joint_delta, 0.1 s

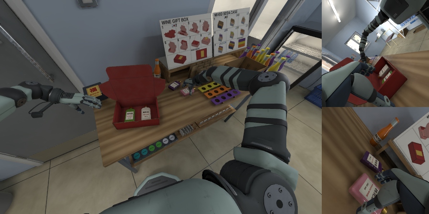R joints 115 46 37 74 25 -10 -62, 630 -366 830, 1 0 -100, 98 17 1, 81, tips 13 -7 104, 18 86 105, 3 86 106, -10 86 102. L joints 122 45 40 75 5 -75 -108, 516 215 955, -5 -34 -94, 16 92 -35, 81, tips 13 11 103, 18 -89 104, 3 -90 105, -10 -90 102. Torso joints 641. Base. Camera 127 -22 1367, 59 -17 -79, -28 -96 0

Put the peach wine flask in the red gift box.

R489499499497490504500500t500501500i500500500m500500500r500500500 Lt500500500i500500500m500500500r500500500 B500500500
